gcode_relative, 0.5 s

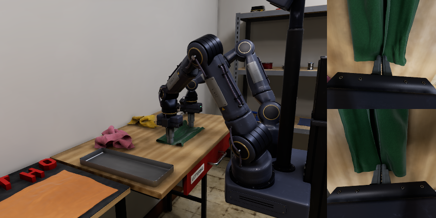R 446 -139 819, 0 1 -100, 100 2 0, 2. L 429 116 816, 0 0 -100, -100 -2 0, 2. Base. Camera -106 1013 1219, 52 -82 -24, -85 -53 -3

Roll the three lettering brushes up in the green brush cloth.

T1 G91 G1 X12.4 Y-0.4 Z-1.2 A0.0 B0.0 C0.0 S2.8
T2 G91 G1 X18.0 Y0.2 Z-0.9 A0.0 B0.0 C0.0 S3.0
